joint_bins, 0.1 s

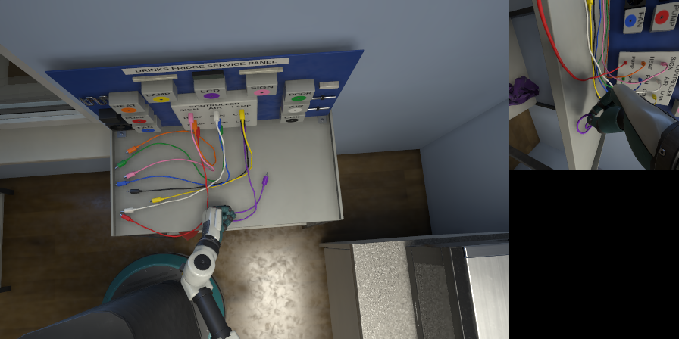R joints -37 33 114 -31 -48 20, 287 -457 33, 9 -72 -69, 99 14 -2, 0, tips 16 42 124, 17 51 125, 6 45 63, -10 43 56, -22 42 51. Torso joints 440. Base. Camera 185 -498 1270, 17 -5 -98, -30 -95 0

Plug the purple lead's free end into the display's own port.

129 125 129 128 128 125 0 128 128 128 128 128 128 128 128 128 128 128 128 128 128 128 128 128 128 128
